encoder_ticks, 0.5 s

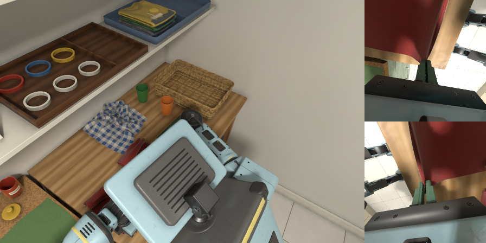R joints 129 23 -88 123 96 -90 11, 372 -47 864, 0 1 -100, 100 -2 0, 6. L joints 131 32 -90 128 97 -89 5, 378 95 863, 1 0 -100, -100 1 -1, 3. Torso joints 301. Base. Camera 74 288 1867, 33 -59 -74, -83 -56 7
3518,2314,1046,3453,3143,1023,2175,6,3542,2414,1018,3502,3148,1037,2106,3,301,0,0,2048

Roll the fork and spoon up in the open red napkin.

3574,2309,1091,3360,3181,970,2094,7,3605,2407,1056,3407,3198,993,2024,1,302,0,0,2048
